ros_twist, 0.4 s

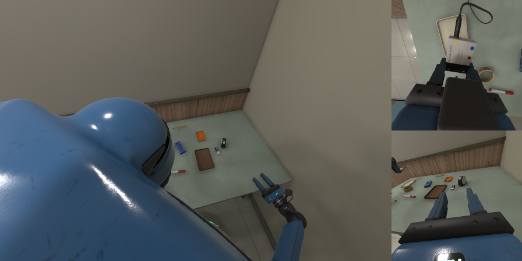R 532 23 151, 28 96 -9, 96 -28 -1, 47. L 125 737 164, 2 15 -99, 77 -63 -8, 49. Base. Camera 83 58 885, 44 48 -76, 74 -67 0

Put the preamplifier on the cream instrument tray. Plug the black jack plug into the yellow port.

right_twist: {linear: {x: 0.000, y: 0.000, z: 0.000}, angular: {x: 0.00, y: 0.00, z: 0.00}}
right_gripper: {position: 0.047}
left_twist: {linear: {x: -0.015, y: 0.003, z: -0.112}, angular: {x: -0.27, y: -0.02, z: 0.64}}
left_gripper: {position: 0.039}
cmd_vel: {linear: {x: 0.000, y: 0.000}, angular: {z: 0.000}}
